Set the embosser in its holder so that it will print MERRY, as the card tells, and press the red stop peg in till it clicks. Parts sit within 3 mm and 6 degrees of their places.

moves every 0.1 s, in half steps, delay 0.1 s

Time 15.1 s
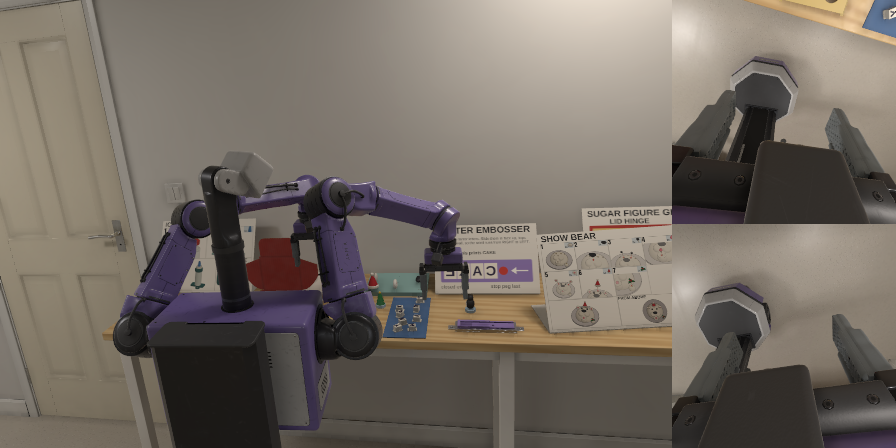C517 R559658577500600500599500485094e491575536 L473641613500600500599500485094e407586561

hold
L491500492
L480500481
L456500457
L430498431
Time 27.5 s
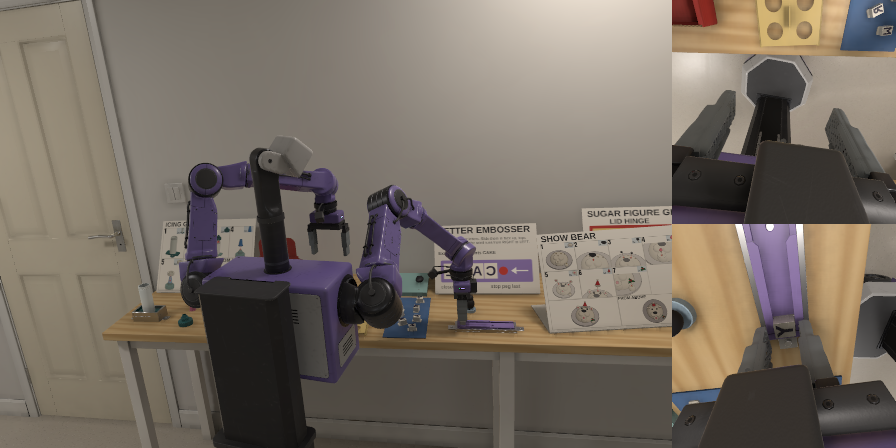C517 R580702633500600500487500401031e526596595 L483642634500600500593500463094e404573610

R412470526498388501500e482458466
R406482528498380501500
R405490530500380500500
R404498528501380502500
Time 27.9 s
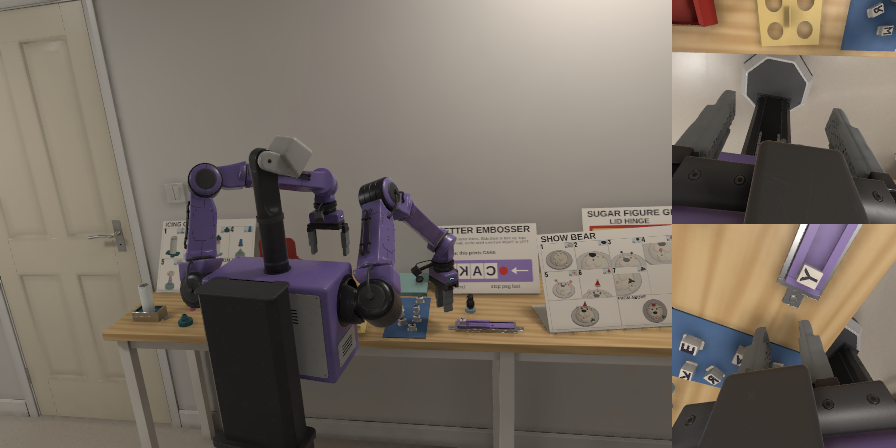C517 R566696637500600500546500411031e521589589 L483641634500600500593500463094e404573610

R405504530501380502500
R402510529499380502500
R405518530500382500500
R404528528500386500500
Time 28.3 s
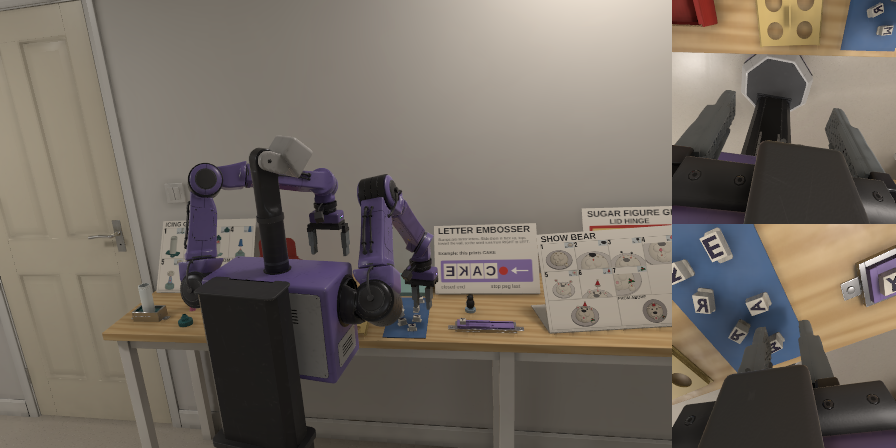C517 R550696643500600500593500464031e520586587 L483642634500600500593500463094e404573610

R421536523500406500500
R446540516501438502500
R473534508501470502500
hold
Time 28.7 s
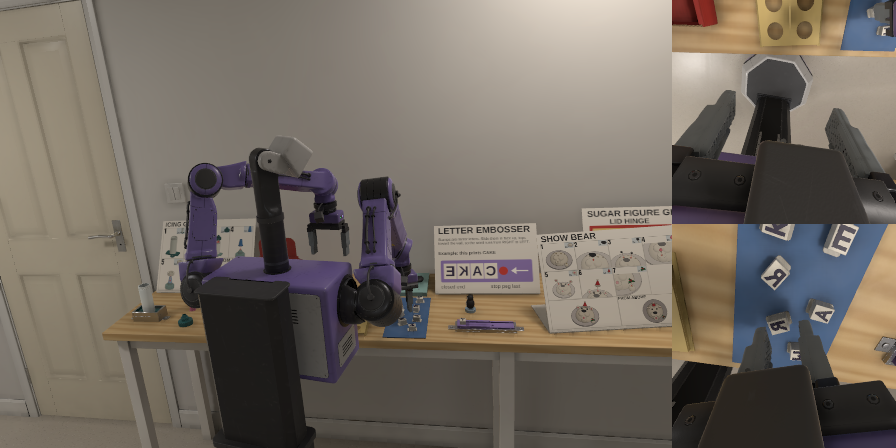C517 R536702647500600500598500522031e520588589 L483642634500600500593500463094e404573610

R498508501
R500502500500500500500
hold
R500500500
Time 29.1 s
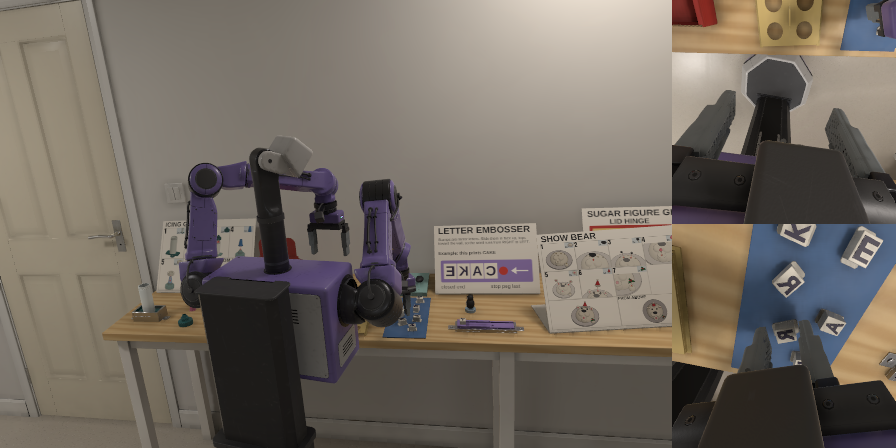C517 R535704647500600500597500526031e520590590 L483642634500600500593500463094e404573610

R500504500
R499514498500498500500
R499522498
R500524500
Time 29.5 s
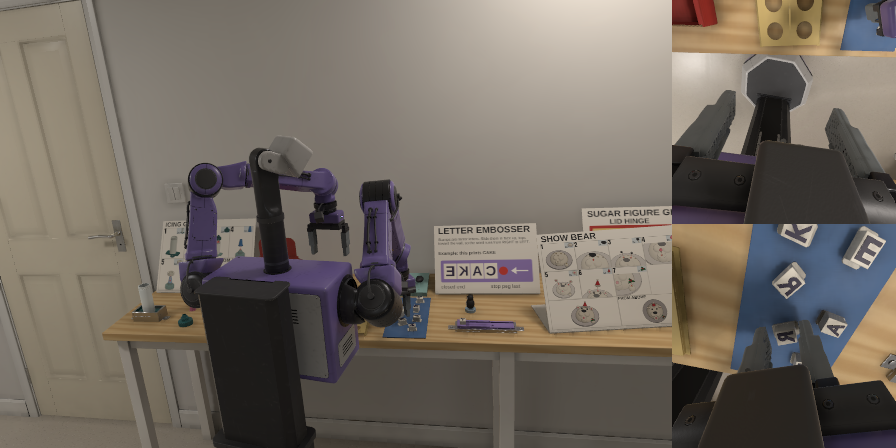C517 R535706647500600500596500527031e520590590 L483642634500600500593500463094e404573610

R500520500
R500512500
R500506500500500500469
R500500500
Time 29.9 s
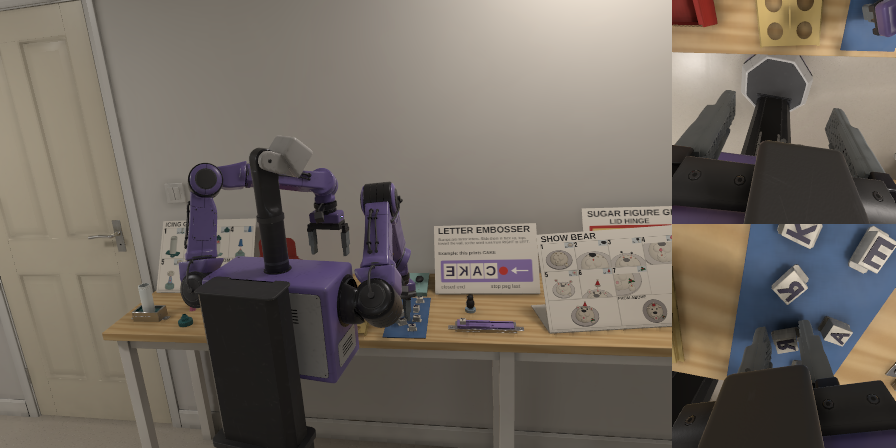C517 R535709647500600500596500527031e521592592 L483642634500600500593500463094e404573610

hold
hold
R500490500
R500476500
R508456498500506500500e490476480
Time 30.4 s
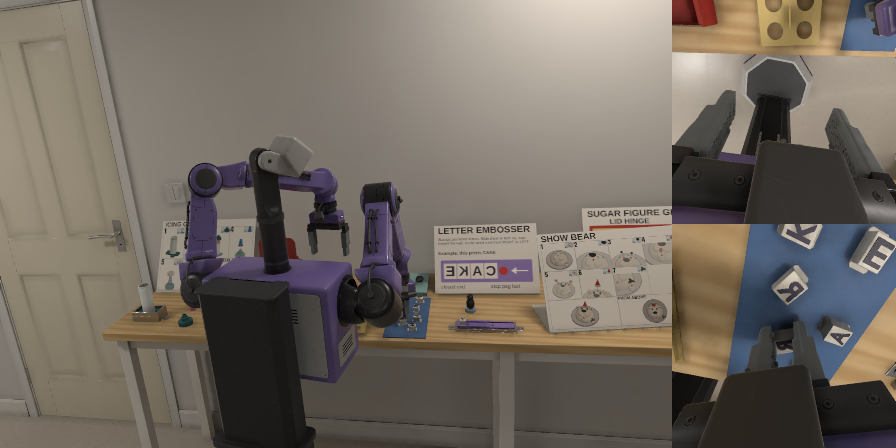C517 R535709647500600500596500527021e521592592 L483642634500600500593500463094e404573610

R523440493500516500500
R556436485500540500500
R598442473500568500500
R635456464500594500500
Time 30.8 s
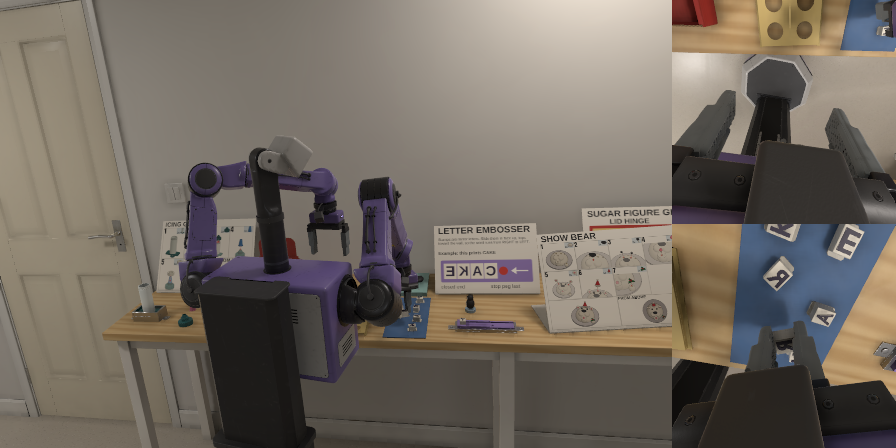C517 R538700646500600500598500518021e520587588 L483642634500600500593500463094e404573610

R655470460500606500500
R661482459499610498500
R663490458499610498500
R663496458499610498500
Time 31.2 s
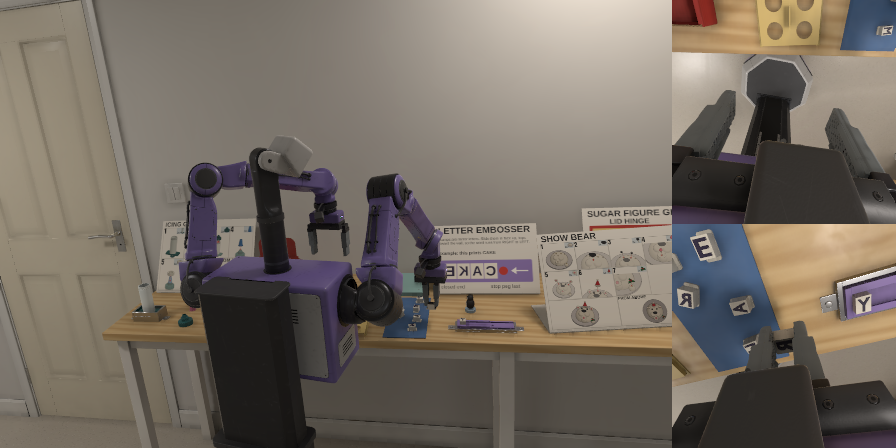C517 R562694640499600500592501461021e527586585 L483642634500600500593500463094e404573610

R663502458500608500500
R663508458499606498500
R665514457499602498500
R661520459499600498500e579570514
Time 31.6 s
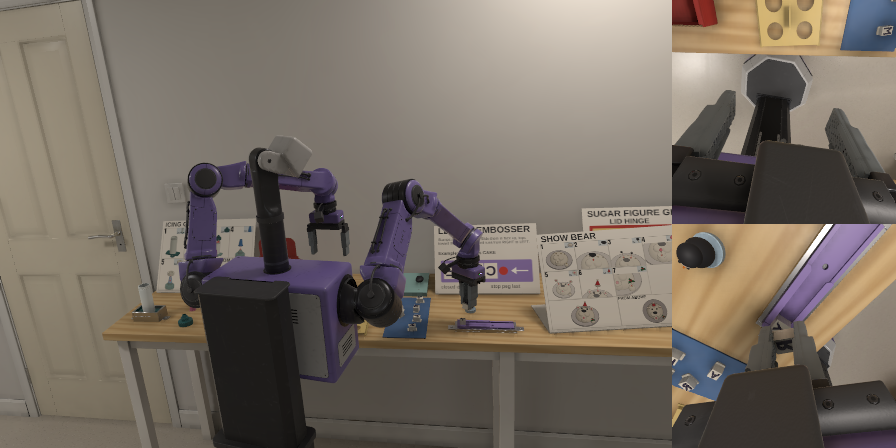C517 R590693633499600500550501413021e538592587 L483642634500600500593500463094e403573610

R657526460499596498500
R635534464499582498500
R598544473501558498500
R558548485501534498500
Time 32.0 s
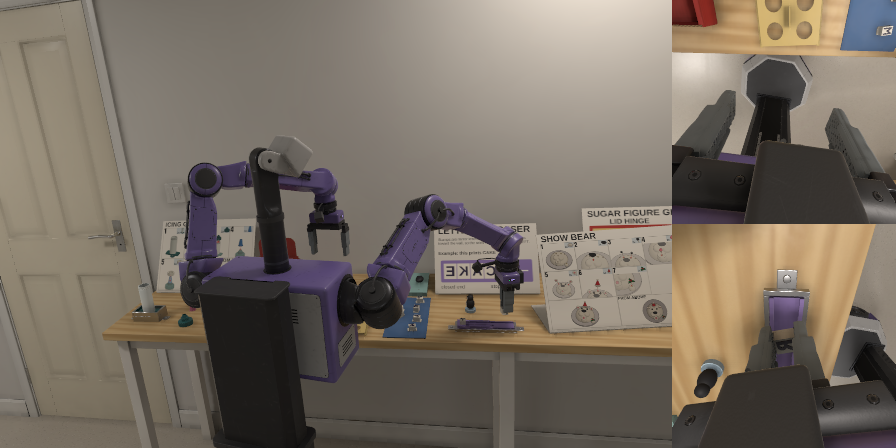C517 R617697626499600499494499400021e552605588 L483642634500600500593500463094e403573610

R525548495
R506536500
R498522501
R498508501
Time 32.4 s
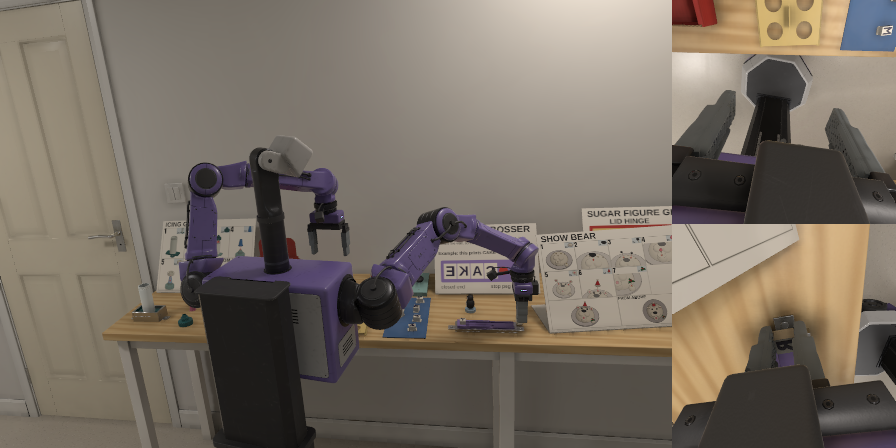C517 R625705624500600500479500402021e558613588 L483642634500600500593500463094e403573610

hold
R500500500
hold
R494500502
R484500503
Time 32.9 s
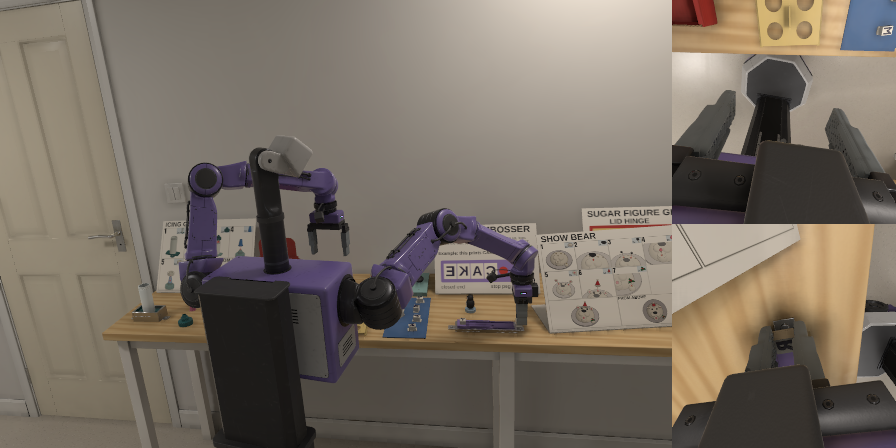C517 R624706624500600500480500402021e558614588 L483642634500600500593500463094e404573610

R471500507
R459500508
R443500513
R425502516
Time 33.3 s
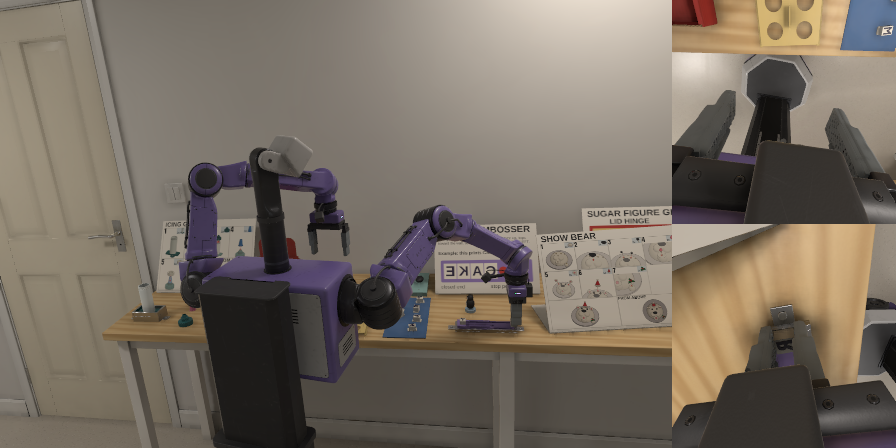C517 R620707625500600500480500402021e556611589 L483642634500600500593500463094e404573610

R412502520
R404502520e435466519
R403500518e432468518
R401500519
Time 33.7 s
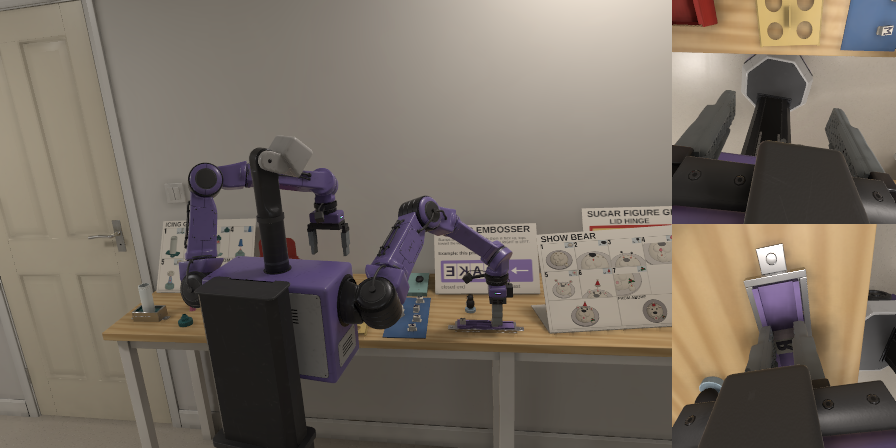C517 R605707628500600500480500402021e547605592 L483642634500600500593500463094e404573610

R411500518
R427500515
R449500511
R470500505
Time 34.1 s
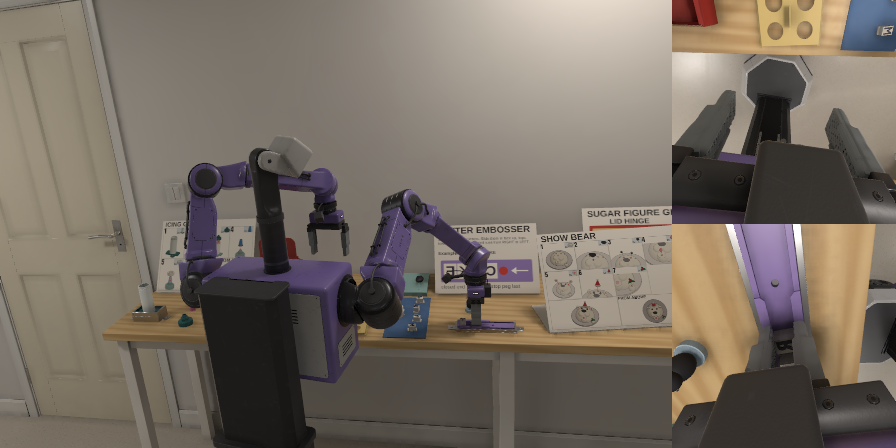C517 R590707631500600500480500402021e536600594 L483642634500600500593500463094e404573610

R486500502
R494500502
hold
hold
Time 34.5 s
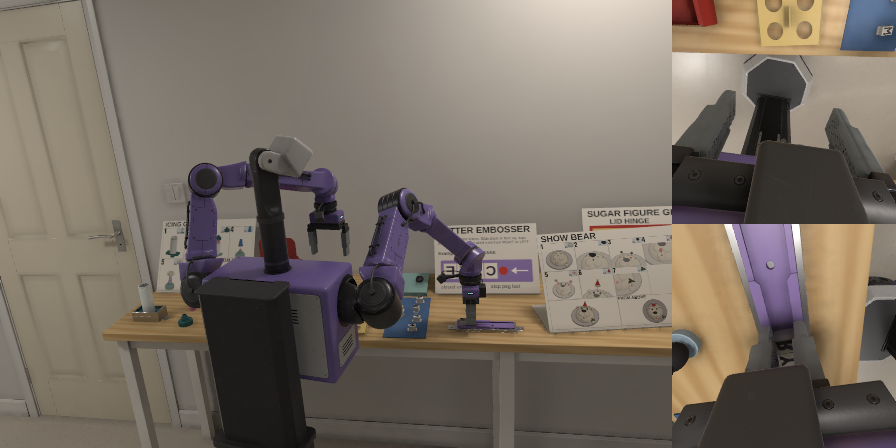C517 R588707631500600500480500402021e533599595 L483642634500600500593500463094e404573610

hold
R498500501500500500510
hold
hold
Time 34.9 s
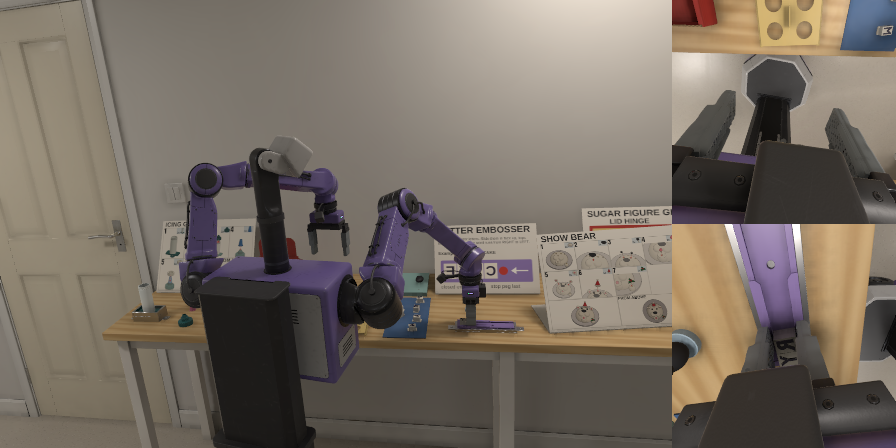C517 R588707631500600500480500402031e533599595 L483642634500600500593500463094e404573610

hold
R502498499
R502484499
R496468501500496500500
R476452511500470500500
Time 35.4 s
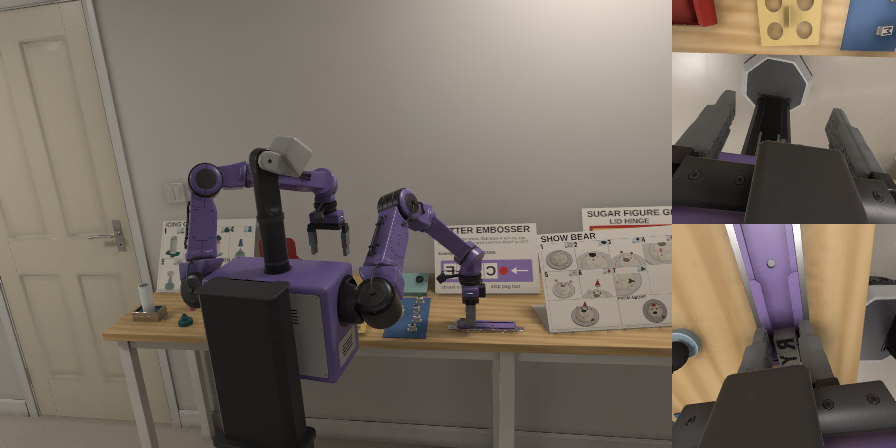C517 R588707631500600500480500402031e533599594 L483642634500600500593500463094e404573610

R453448524500438500500
R430454538500404500500
R419466543500386500500
R413478545498376501500e475478487
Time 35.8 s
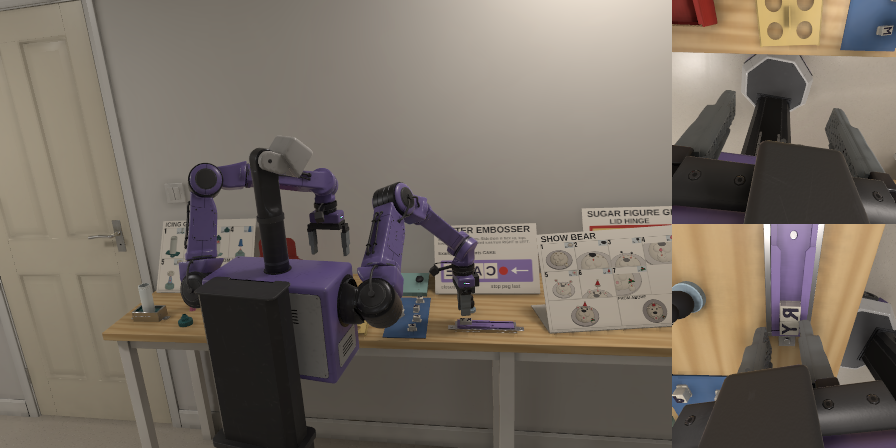C517 R581698635500600500509500400031e529594591 L483642634500600500593500463094e404573610

R413486545498372501500e480484489
R413492545499372502500e486488494
R413496545501372502500
R415500544501374502500
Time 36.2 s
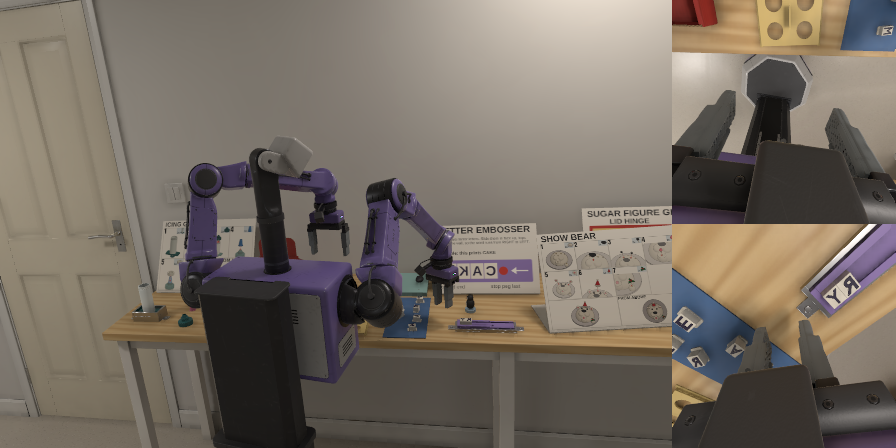C517 R566695642500600500574500433031e526590589 L483642634500600500593500463094e404573610

R415504544500372500500
R415508544500372500500
R413514545501374502500
R413522545501378502500
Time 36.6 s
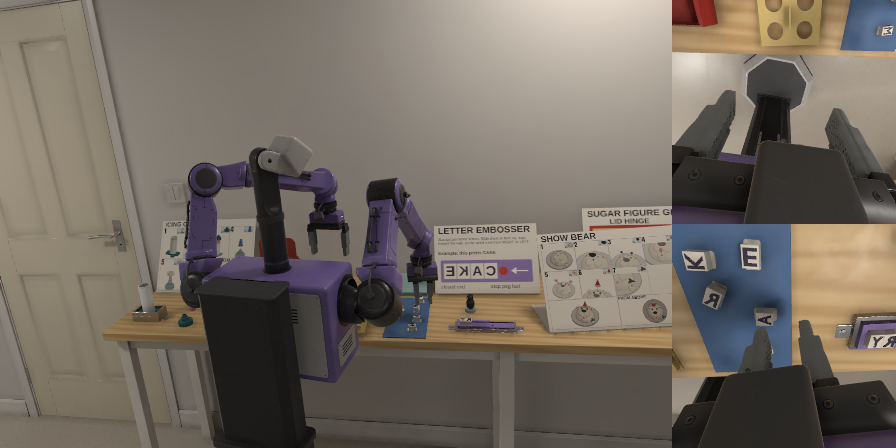C517 R552696650500600500600500503031e525590589 L483642634500600500593500463094e404573610

R417532543501386502500
R437538533500414500500
R462542520500448500500
R483530507500478500500
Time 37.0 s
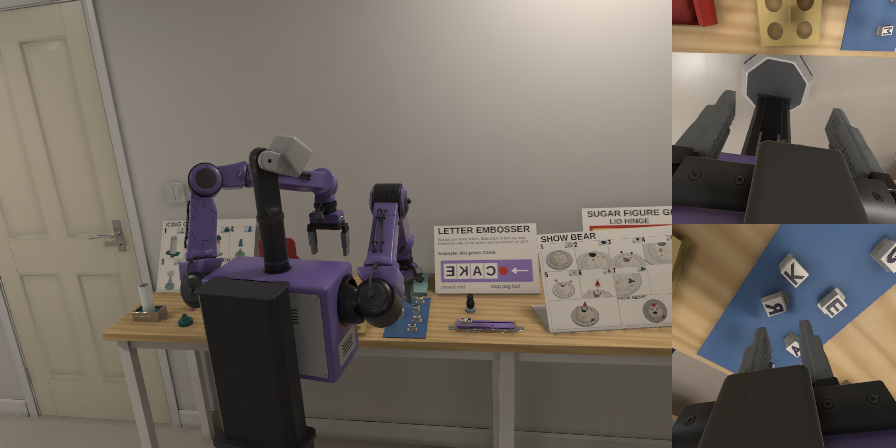C517 R538700657500600500576500565031e527594592 L483642634500600500593500463094e404573610

hold
hold
hold
hold
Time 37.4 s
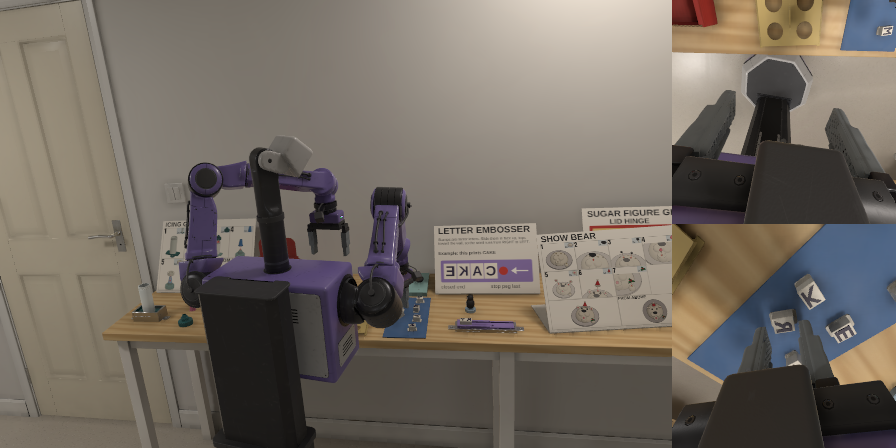C517 R536704658500600500569500573031e527596594 L483642634500600500593500463094e404573610

R500510500500500500500
R502520499500498500500
R502526499
R500522500
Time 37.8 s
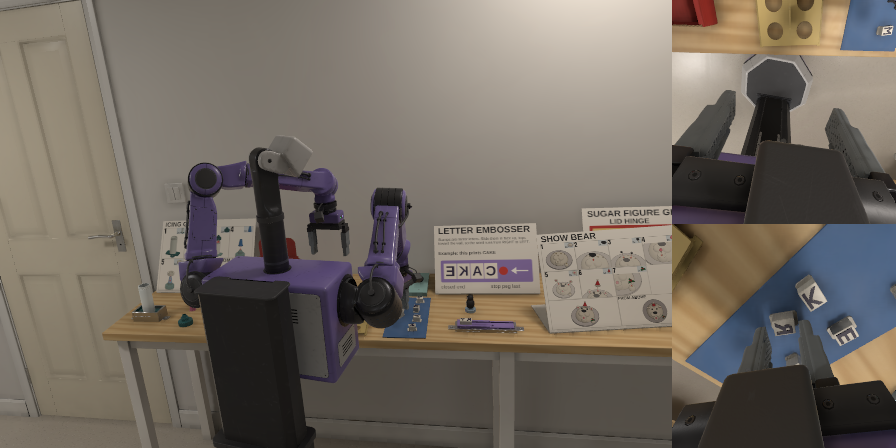C517 R536706658500600500568500573031e527597595 L483642634500600500593500463094e404573610

R500516500
R500508500500500500469
hold
hold
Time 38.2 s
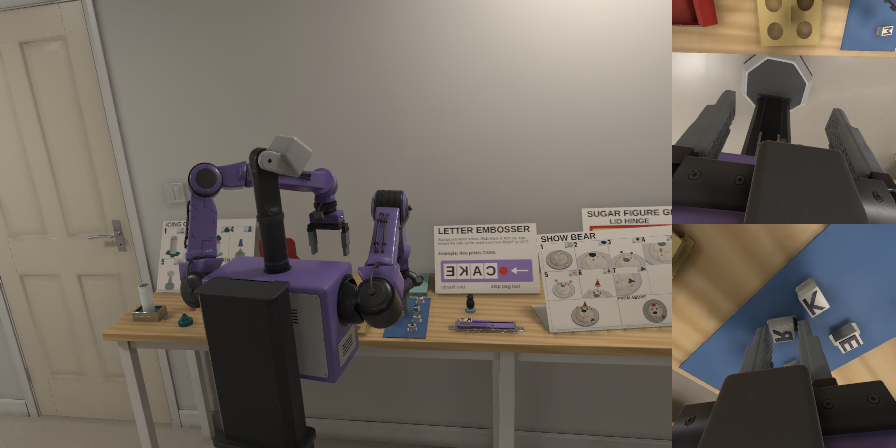C517 R536709658500600500568500573021e528599596 L483642634500600500593500463094e404573610

hold
R498498499
R499484498
R500468500
R512450497
R526444490500498500500
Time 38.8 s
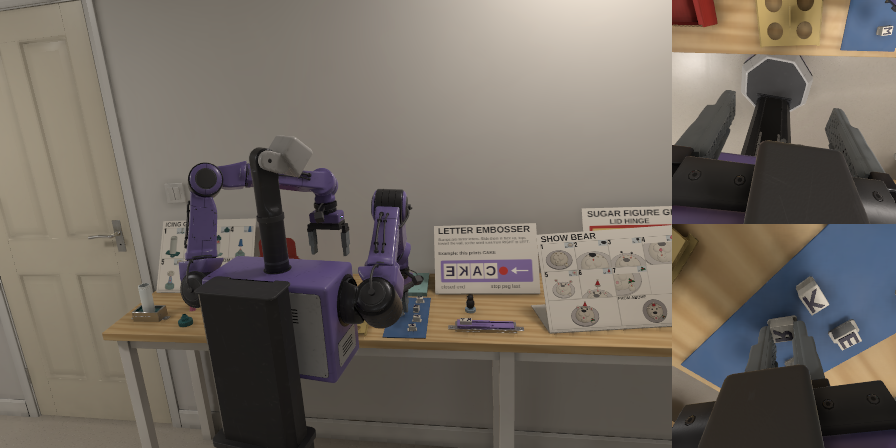C517 R536707658500600500568500573021e528597595 L483642634500600500593500463094e404573610

R562444475500494500500
R597452461500490500500e547470455
R624462448500486500500e563478452
R638472444500484500500
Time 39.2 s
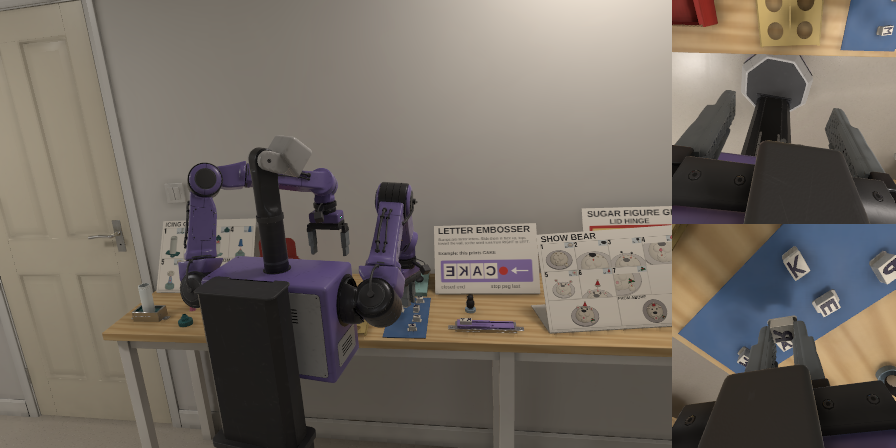C517 R544697655500600500566500575021e532592589 L483642634500600500593500463094e404573610

R642482443500480500500
R644490443498478501500
R644494443499476498500
R646500442499476498500
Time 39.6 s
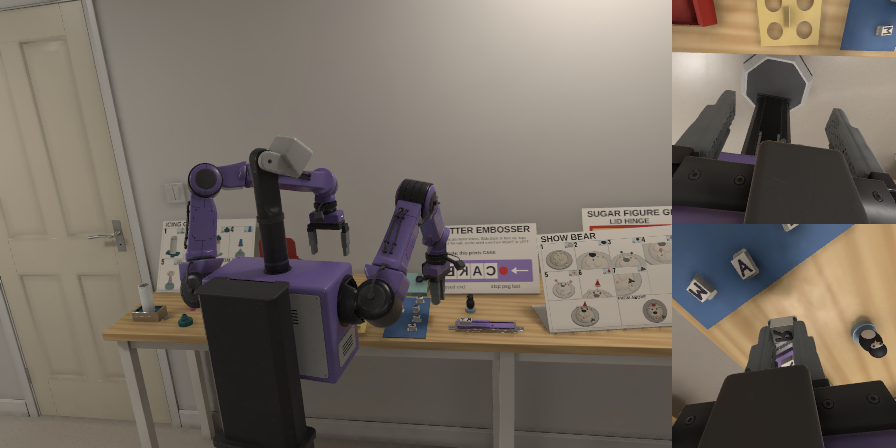C517 R568694646499600501557500582021e545591581 L483642634500600500593500463094e403573610

R644504445499474498500
R644508445500474500500
R644512445500472500500
R644516445500470500500
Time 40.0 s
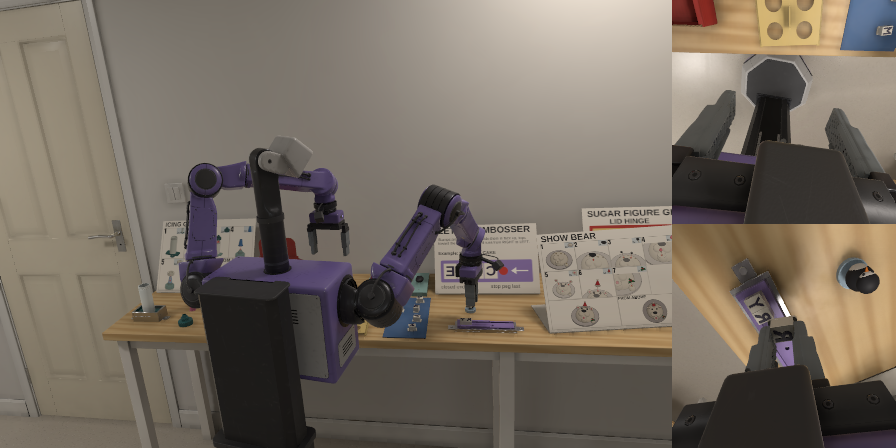C517 R593694636499600500544500590021e559596573 L483642634500600500593500463094e403573610

R638522446499468498500
R627528450499470498500
R594536464501478498500
R558542479501486498500
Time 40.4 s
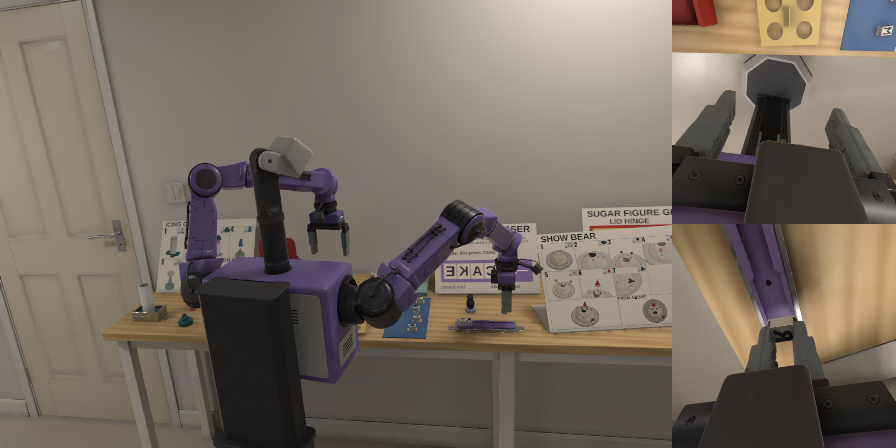C517 R617697626499600500527501596021e570606568 L483642634500600500593500463094e403573610

R525544493
R508540500
R501526502
hold
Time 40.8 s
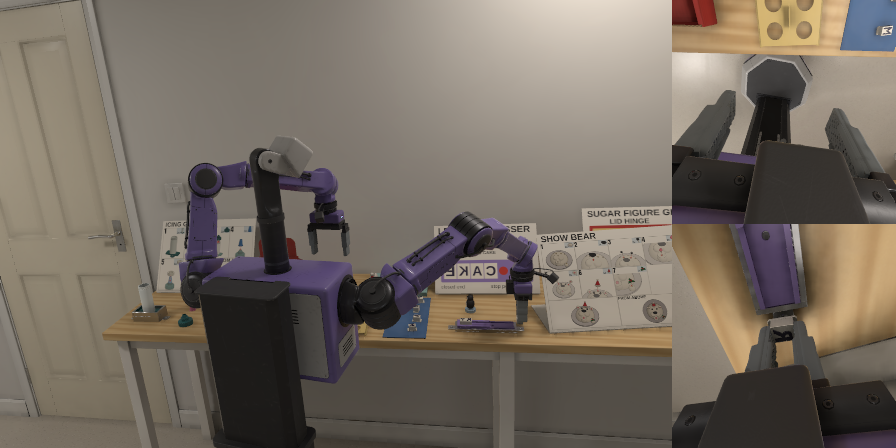C517 R625705624500600500521500598021e574613568 L483642634500600500593500463094e403573610

hold
R498500501
hold
hold
hold
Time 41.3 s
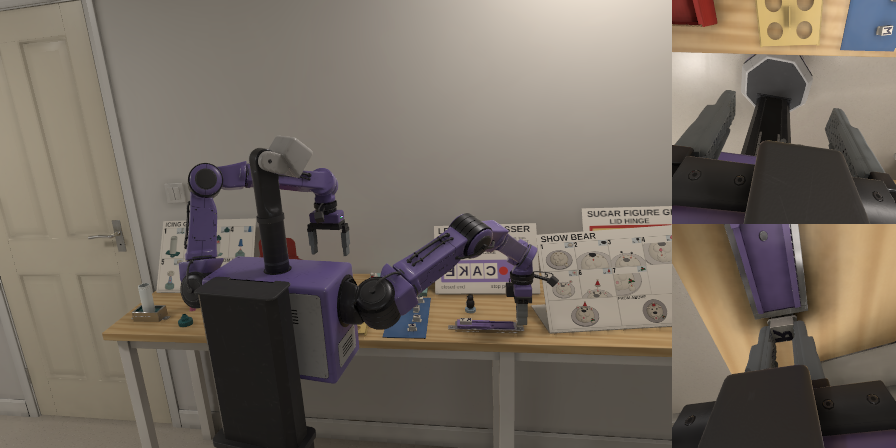C517 R624706624500600500521500598021e574614568 L483642634500600500593500463094e404573610

R490500501
R478500502
R462500507
R453500510
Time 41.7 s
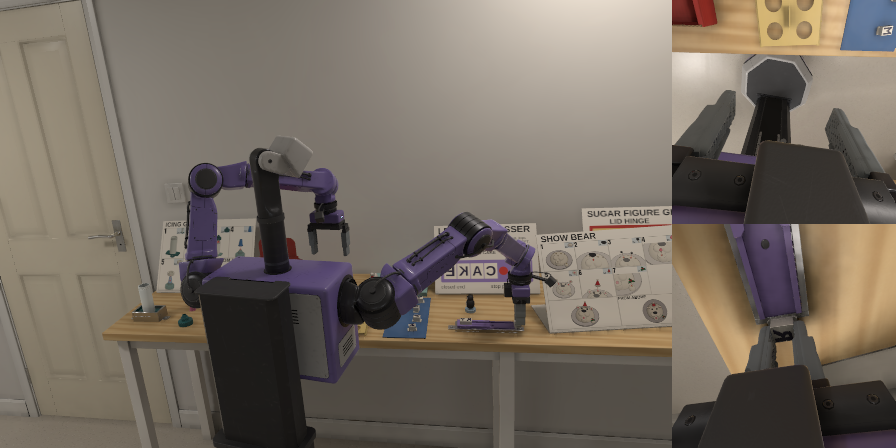C517 R622707624500600500521500598021e573613568 L483642634500600500593500463094e404573610

R439502514
R428504517
R422504517
R417502516
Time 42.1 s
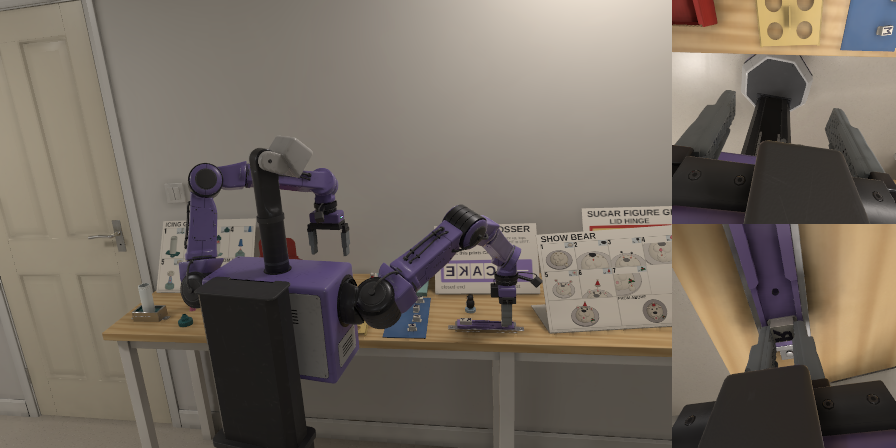C517 R612707626501600500521500598021e571608569 L483642634500600500593500463094e404573610

R417502516
R420502518
R431502514
R445502512
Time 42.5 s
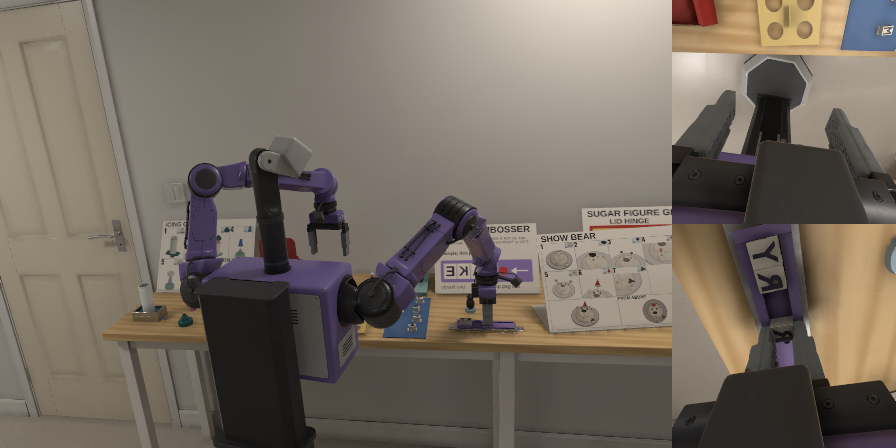C517 R598707629501600500521500598021e566602571 L483642634500600500593500463094e404573610

R465502508
R480500504
hold
hold
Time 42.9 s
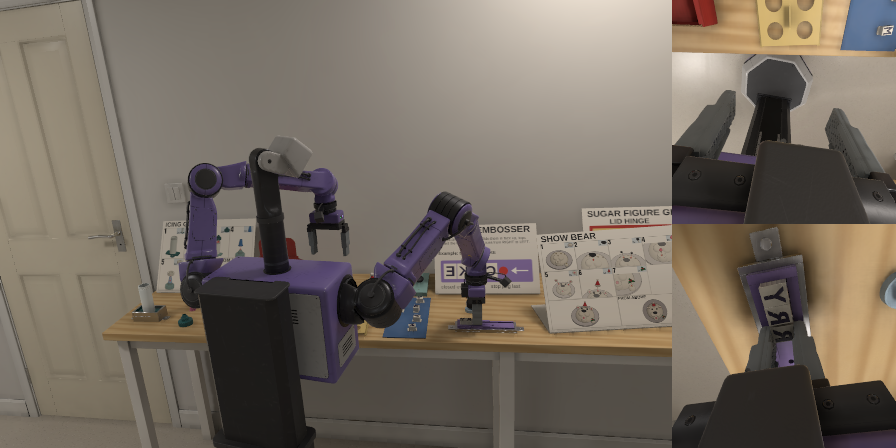C517 R592707631500600500521500598021e563599572 L483642634500600500593500463094e404573610

R500500500
hold
hold
R500502500500500500510
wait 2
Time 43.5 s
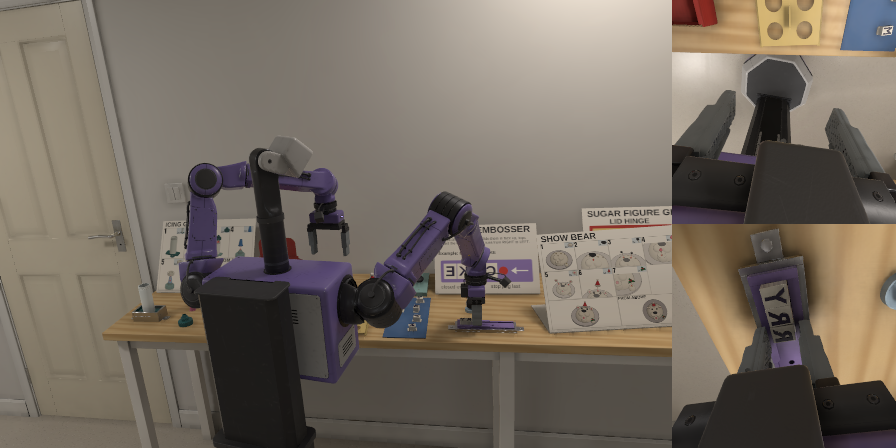C517 R592707631500600500521500598031e563599572 L483642634500600500593500463094e404573610

hold
R500490500
R500476500
R485460505
R458448513
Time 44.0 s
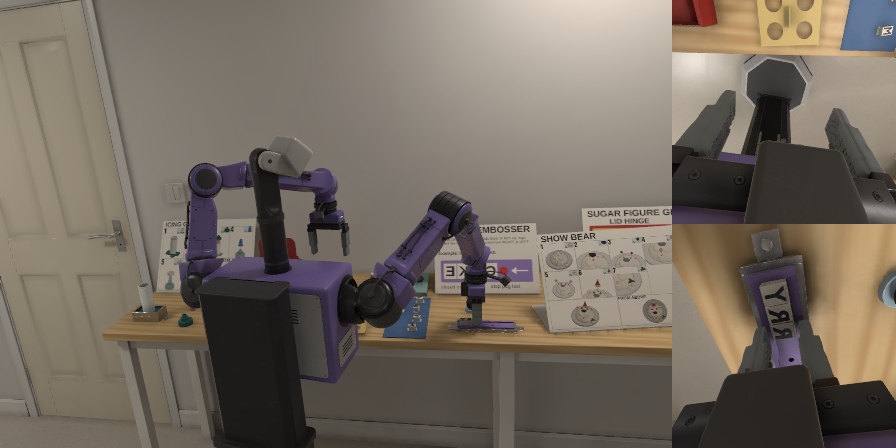C517 R592705631500600500521500598031e563599572 L483642634500600500593500463094e404573610

R422448525500502500500
R390454543500506500500
R372468561498508501500
R367482579498508501500
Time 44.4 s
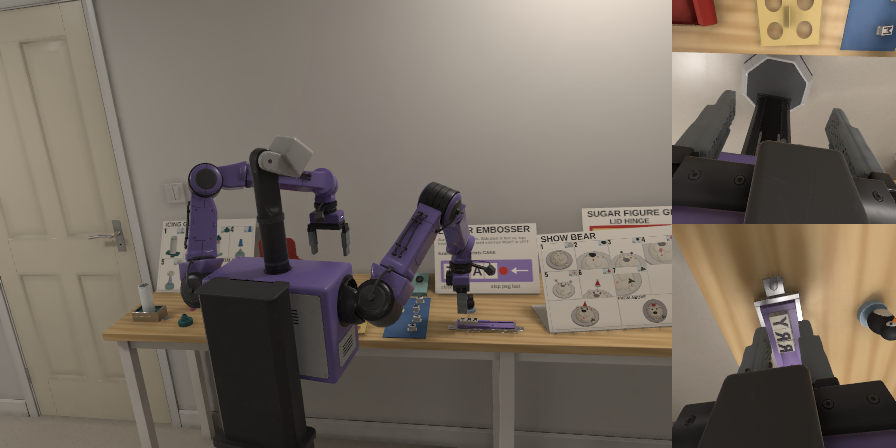C517 R579697635500600501523499597031e557592572 L483641634500600500593500463094e404573610

R375494593498508501500
R386506607501508502500
R401518615501508502500
R416532617501506502500
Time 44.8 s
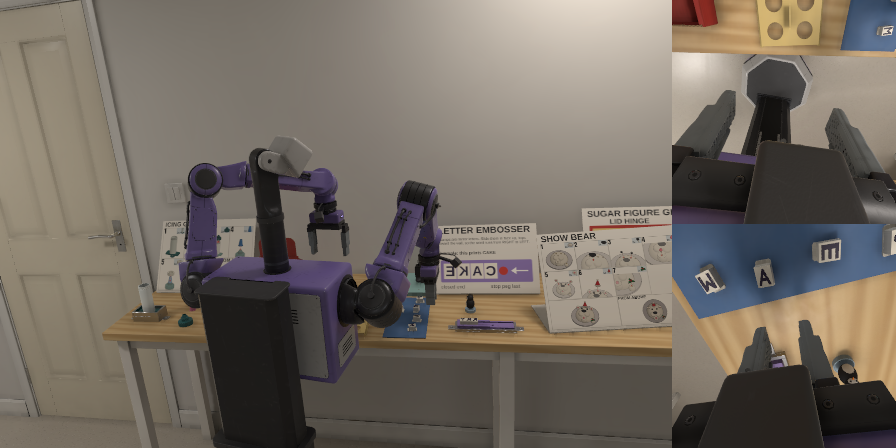C517 R558696652500600499528500596031e545592583 L483642634500600500593500463094e404573610

R438542600502504499500
R463546565
R484538532502502499500
hold
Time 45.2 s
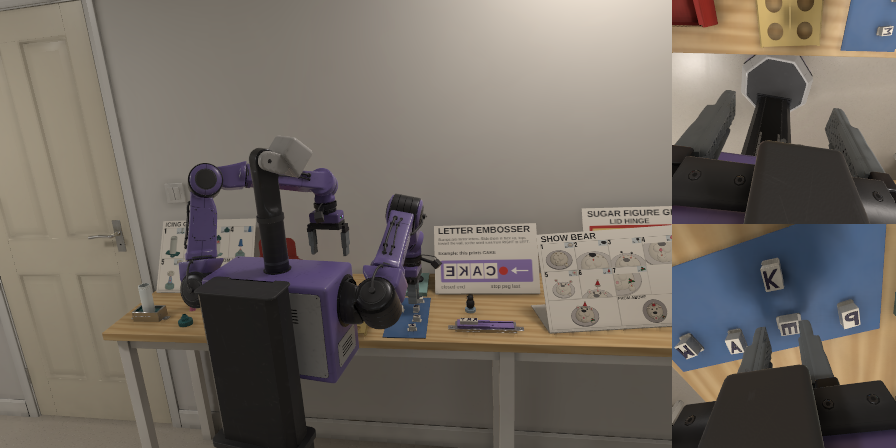C517 R547702667500600499530501595031e537603596 L483642634500600500593500463094e404573610

hold
hold
hold
R502510501
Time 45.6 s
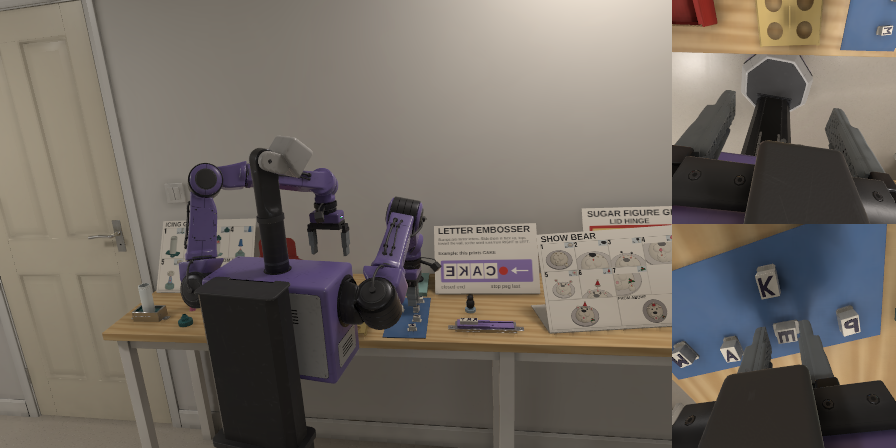C517 R547704668500600500531500595031e537605597 L483642634500600500593500463094e404573610

R502520501
R502528499
R502524499
R500516500
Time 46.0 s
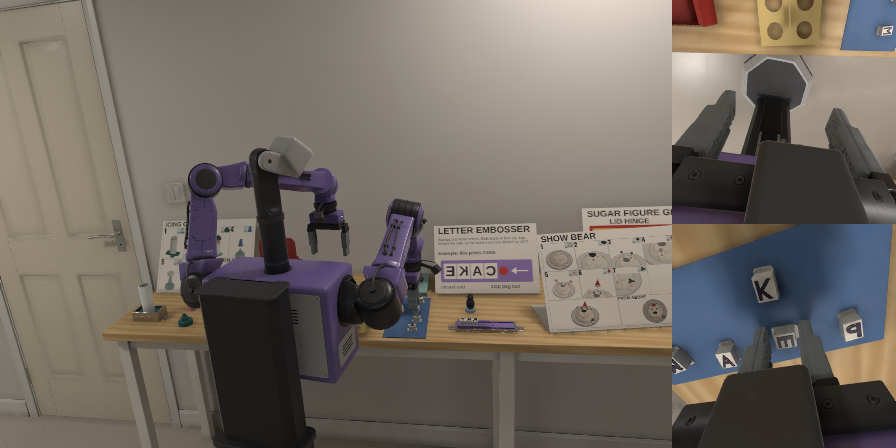C517 R548707668500600500531500595031e537607598 L483642634500600500593500463094e404573610

R500508500500500500469
hold
R500500500
hold
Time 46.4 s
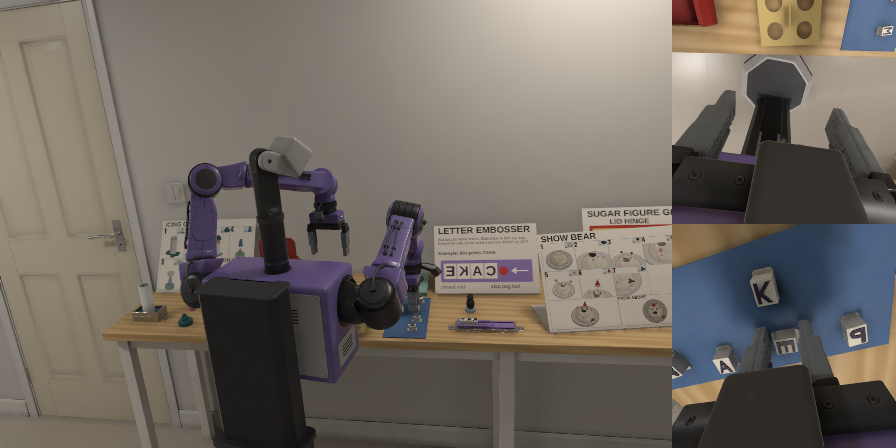C517 R548709668500600500531500595031e538608598 L483642634500600500593500463094e404573610

hold
hold
R500496500
R500484500
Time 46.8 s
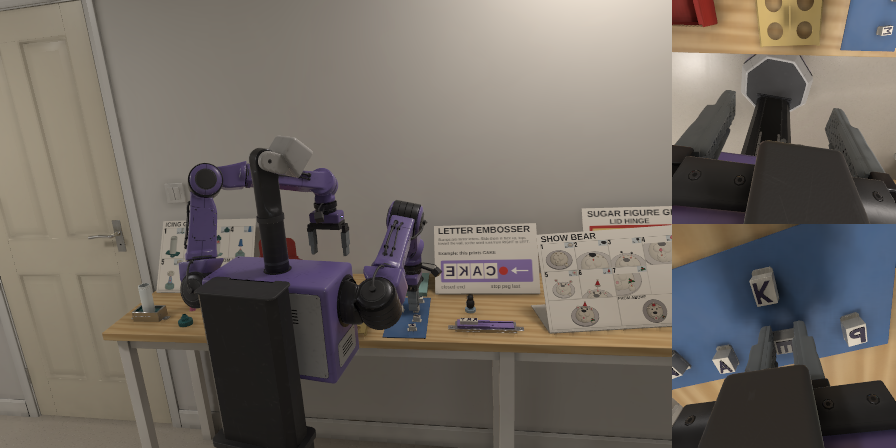C517 R548709668500600500531500595021e538608598 L483642634500600500593500463094e404573610

R502466499
R509444495502508499500
R519430486500524500500
R547426469500556500500
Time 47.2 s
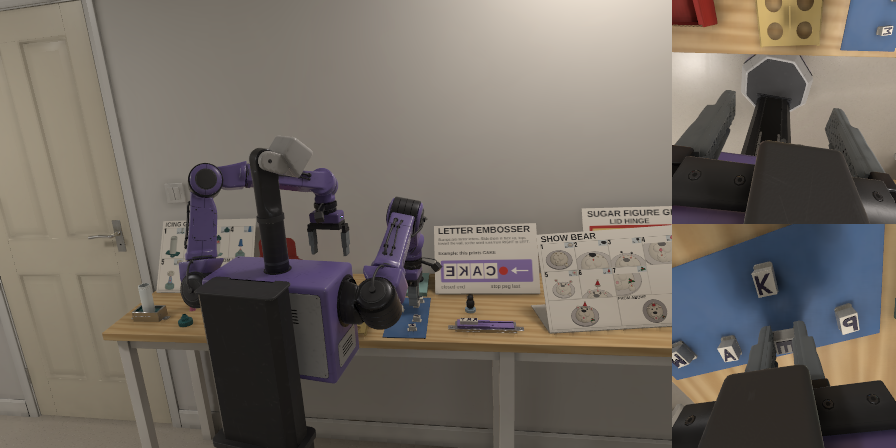C517 R548703667500600500533500594021e538606597 L483642634500600500593500463094e404573610

R574432455500588500500
R597446442500612500500e504454463
R605458438500622500500e504464470
R607470437498624501500e504476478
